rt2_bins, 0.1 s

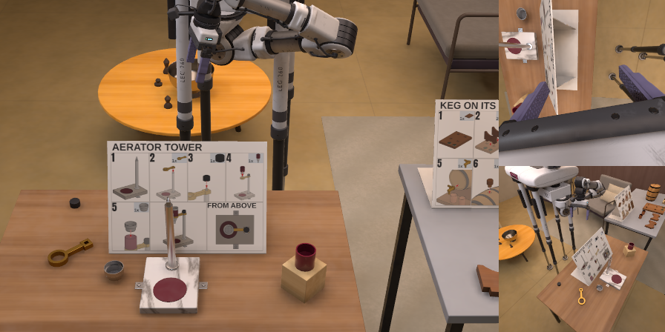R 478 -30 431, 12 -21 -97, -91 -42 -2, 110. Base. Camera 2090 356 1314, -80 -12 -59, -16 99 2

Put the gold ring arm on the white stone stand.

0 139 118 128 129 128 131 93 128 128 128
